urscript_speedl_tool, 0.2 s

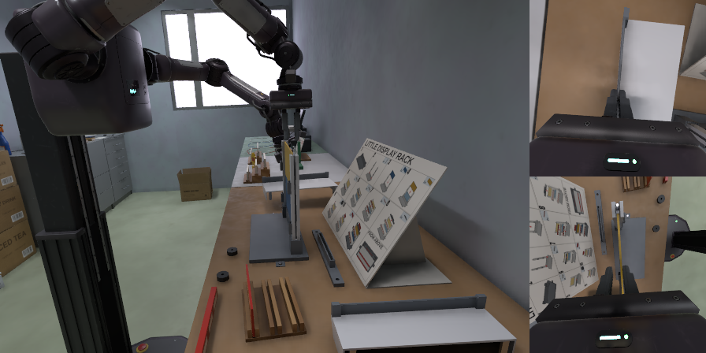R 69 109 808, 0 99 -12, -100 0 -4, 18. L 106 315 1135, 32 95 4, 12 0 -99, 3. Base. Camera 416, -1 26 96, 100 5 0

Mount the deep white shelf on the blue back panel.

speedl(in_tool([0.193, -0.093, -0.020, 0.06, 0.13, -0.55]), a=5) # right
rq_move(213) # right
speedl(in_tool([-0.209, 0.014, -0.149, 0.30, 0.01, -0.88]), a=5) # left
rq_move(255) # left
set_base([0.000, 0.000, 0.00])
